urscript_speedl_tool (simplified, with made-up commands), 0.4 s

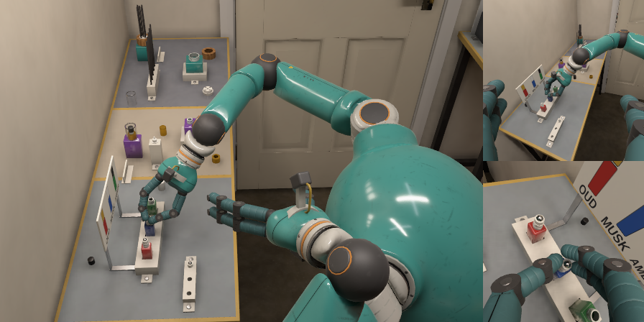R -203 850 786, -56 69 -46, -81 -37 45, 2, tips 0 -9 145, 12 5 146, -12 15 147. L 28 563 559, -45 33 83, 89 17 42, 126, tips 0 75 145, 12 -74 147, -12 -74 147. Base. Camera 937, 0 66 75, 100 0 0

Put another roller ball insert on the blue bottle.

right: speedl(in_tool([0.001, -0.001, 0.001, 0.00, 0.00, 0.00]), a=5)
right: rq_move(213)
right: set_thumb([0.000, -0.025, 0.000])
right: set_index([0.000, 0.026, 0.002])
right: set_middle([0.000, 0.015, 0.000])
left: speedl(in_tool([0.000, 0.000, 0.000, 0.00, 0.00, 0.00]), a=5)
left: rq_move(0)
left: set_thumb([0.000, 0.000, 0.000])
left: set_index([0.000, 0.000, 0.000])
left: set_middle([0.000, 0.000, 0.000])
set_base([0.000, 0.000, 0.000])
